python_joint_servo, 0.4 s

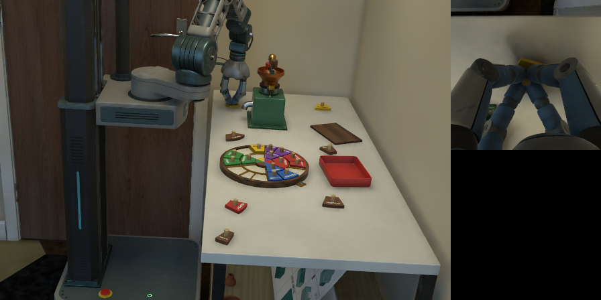R joints 35 -102 38 100 -5 41 26, 334 292 34, -6 4 -100, 71 70 -2, 7, tips 0 -13 157, 14 0 157, 0 13 157, -12 0 157. Torso joints 590. Base. Camera 249 -1911 783, 3 92 -40, 100 -1 6
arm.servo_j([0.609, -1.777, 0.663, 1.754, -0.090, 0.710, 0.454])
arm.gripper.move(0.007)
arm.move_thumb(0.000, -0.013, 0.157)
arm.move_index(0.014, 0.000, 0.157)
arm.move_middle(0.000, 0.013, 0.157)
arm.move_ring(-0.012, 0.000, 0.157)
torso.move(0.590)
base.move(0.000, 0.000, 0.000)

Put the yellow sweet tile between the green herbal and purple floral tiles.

arm.servo_j([0.747, -1.889, 0.427, 1.986, -0.093, 0.726, 0.263])
arm.gripper.move(0.000)
arm.move_thumb(0.000, -0.002, 0.151)
arm.move_index(-0.002, 0.000, 0.147)
arm.move_middle(0.000, -0.005, 0.147)
arm.move_ring(0.004, 0.000, 0.147)
